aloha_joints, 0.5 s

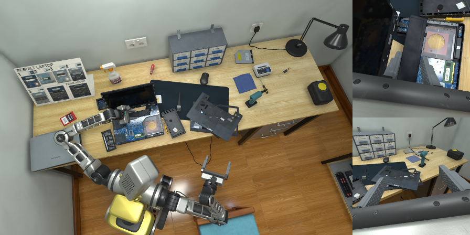R joints 7 72 68 138 -100 90 15, 320 -387 302, 99 -4 -16, 0 -96 28, 110. L joints 132 63 -114 115 -75 58 -11, 471 195 125, 48 -39 -78, -81 -53 -24, 39. Torso joints 154. Base. Camera 42 -241 1511, 34 11 -93, 33 -94 1
[2.311, 1.098, -1.994, 2.000, -1.301, 1.005, -0.191, 0.36, 0.114, 1.255, 1.189, 2.415, -1.751, 1.578, 0.267, 1.00, 0.154, 0.000, 0.000, 0.000]

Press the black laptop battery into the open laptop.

[2.242, 1.112, -2.047, 2.012, -1.519, 0.896, -0.198, 0.00, 0.115, 1.254, 1.191, 2.415, -1.750, 1.579, 0.265, 1.00, 0.154, 0.000, 0.000, 0.000]
